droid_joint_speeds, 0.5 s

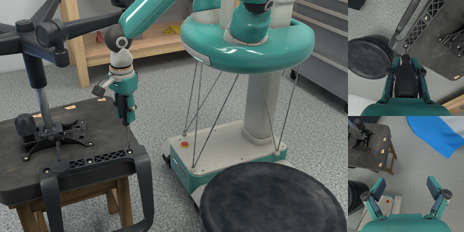R joints 19 2 137 104 5 40, 457 -299 907, 65 12 -75, 19 -98 1, 96. L joints 15 53 72 -25 52 -150, 586 340 733, 0 0 -100, 50 -86 0, 29. Torso joints 462. Camera 794 1208 1284, -32 -78 -53, -92 39 -1

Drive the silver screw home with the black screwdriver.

[0.00, 0.00, 0.00, 0.00, 0.00, 0.00, 0.00, -0.01, -0.03, 0.00, 0.01, 0.03, 0.35, 1.00, 0.000]
